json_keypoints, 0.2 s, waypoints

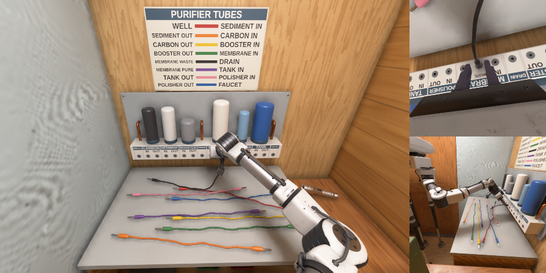R 923 -76 159, 69 1 -72, -2 100 0, 30. Base. Head 0 28. Camera 262 0 619, 88 0 -47, 0 -100 0
{"arm": {"points": [839.3, -77.7, 245.3, 923.2, -101.3, 159.1, 922.1, -50.9, 158.9]}, "base": [0.0, 0.0, 0.000], "head": [-0.001, 0.489]}

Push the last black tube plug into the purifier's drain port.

{"arm": {"points": [797.4, -74.7, 257.4, 881.2, -98.3, 171.1, 880.1, -47.8, 170.9]}, "head": [0.001, 0.490]}
